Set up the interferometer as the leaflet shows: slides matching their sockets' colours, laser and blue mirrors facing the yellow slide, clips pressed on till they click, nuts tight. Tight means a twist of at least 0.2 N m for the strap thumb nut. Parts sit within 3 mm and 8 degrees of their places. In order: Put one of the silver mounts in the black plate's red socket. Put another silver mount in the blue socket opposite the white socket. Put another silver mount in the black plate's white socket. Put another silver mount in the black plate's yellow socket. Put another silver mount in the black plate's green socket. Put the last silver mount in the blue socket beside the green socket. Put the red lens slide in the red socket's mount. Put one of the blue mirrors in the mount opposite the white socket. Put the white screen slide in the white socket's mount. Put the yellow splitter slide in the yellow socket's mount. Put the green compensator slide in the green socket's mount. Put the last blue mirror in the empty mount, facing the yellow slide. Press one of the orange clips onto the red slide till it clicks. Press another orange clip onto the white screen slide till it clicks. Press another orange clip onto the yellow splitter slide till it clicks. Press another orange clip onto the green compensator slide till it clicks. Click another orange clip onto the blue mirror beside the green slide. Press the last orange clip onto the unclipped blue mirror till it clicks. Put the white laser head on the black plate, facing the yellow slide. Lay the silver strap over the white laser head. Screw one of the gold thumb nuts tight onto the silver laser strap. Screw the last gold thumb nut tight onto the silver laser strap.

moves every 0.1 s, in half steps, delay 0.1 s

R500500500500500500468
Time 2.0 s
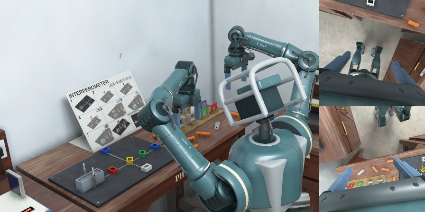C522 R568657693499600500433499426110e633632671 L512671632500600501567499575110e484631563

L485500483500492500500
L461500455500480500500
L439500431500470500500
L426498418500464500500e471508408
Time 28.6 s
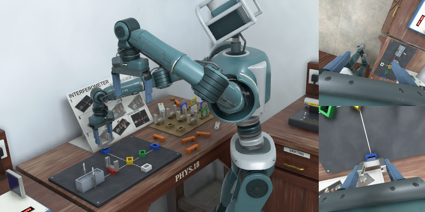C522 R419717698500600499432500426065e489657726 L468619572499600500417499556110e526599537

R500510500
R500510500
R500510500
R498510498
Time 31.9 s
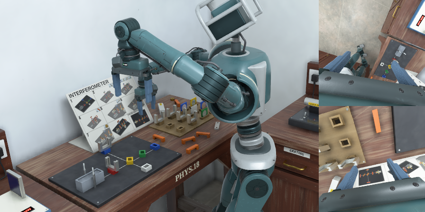C522 R469708757500600499433499426078e538652787 L469619572499600500417499556110e526599537

R546526558
R531528540
R518520523
R507510509
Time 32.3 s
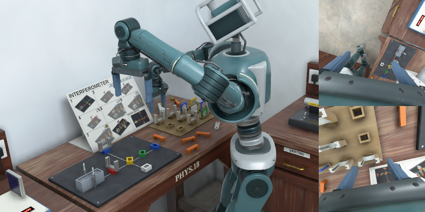C522 R480713770500600499433499426078e551648790 L469619572499600500417499556110e526599537

hold
hold
R500522500502500500500
R500544498
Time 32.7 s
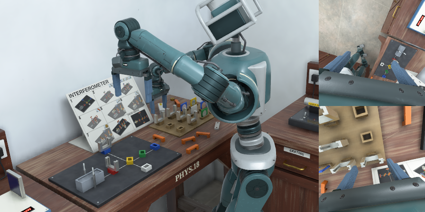C522 R481715771500600499433500426078e552648791 L469619572499600500417499556110e526599537

R500548498
R498536500
R500520500
hold
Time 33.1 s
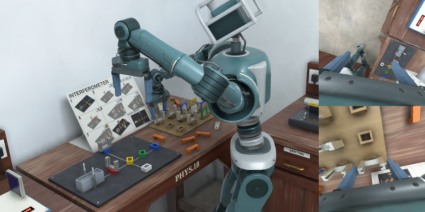C522 R480723771500600500433500426078e551651790 L469619572499600500417499556110e526599537

hold
hold
R500500500500500500460
R500500500500500500460
